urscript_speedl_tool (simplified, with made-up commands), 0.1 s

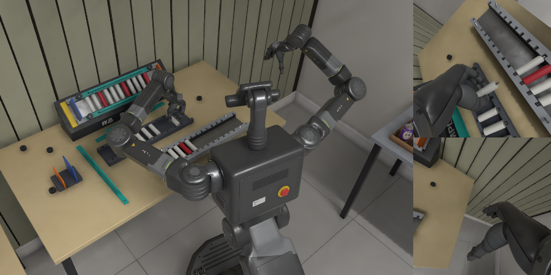R 331 993 1440, 0 100 0, -46 0 89, 96, tips 15 -12 123, 21 106 124, 4 106 125, -13 107 122, -28 104 102. L -108 1165 1259, -27 94 -22, -73 -34 -60, 15, tips 15 -33 124, 23 -62 125, 6 -62 125, -10 -41 57, -22 -41 51. Base. Camera 1260, 2 71 70, 100 -3 0

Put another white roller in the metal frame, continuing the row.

right: speedl(in_tool([0.000, 0.000, 0.000, 0.00, 0.00, 0.00]), a=5)
right: rq_move(0)
right: set_thumb([0.000, 0.000, 0.000])
right: set_index([0.000, 0.000, 0.000])
right: set_middle([0.000, 0.000, 0.000])
right: set_ring([0.000, 0.000, 0.000])
right: set_little([0.000, 0.000, 0.000])
left: speedl(in_tool([0.210, -0.064, 0.004, -0.49, -0.02, 0.00]), a=5)
left: rq_move(255)
left: set_thumb([0.000, 0.000, 0.000])
left: set_index([0.000, 0.000, 0.000])
left: set_middle([0.000, 0.000, 0.000])
left: set_ring([0.000, 0.000, 0.000])
left: set_little([0.000, 0.000, 0.000])
set_base([0.000, 0.000, 0.00])
